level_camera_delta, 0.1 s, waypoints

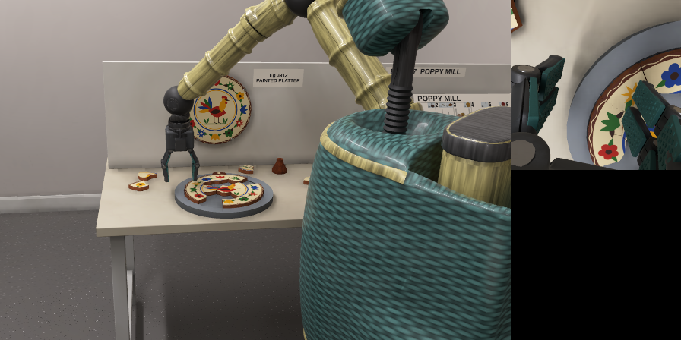R -201 649 1605, 1 100 4, 98 -2 19, 72. Base. Camera 711, 1 36 93, 100 -4 0

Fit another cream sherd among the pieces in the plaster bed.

R480500524501503501500 B500500500
